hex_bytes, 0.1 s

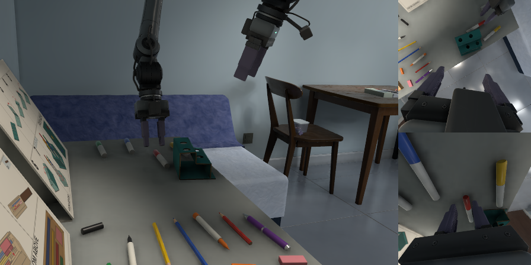R -114 320 1030, 14 93 -35, 93 0 36, 36. L 117 84 868, -30 95 10, 34 0 94, 94. Base. Camera 362, 2 26 96, 100 -6 0

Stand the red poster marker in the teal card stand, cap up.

7DB81482E8008008009DF80080080080080080000E800800800
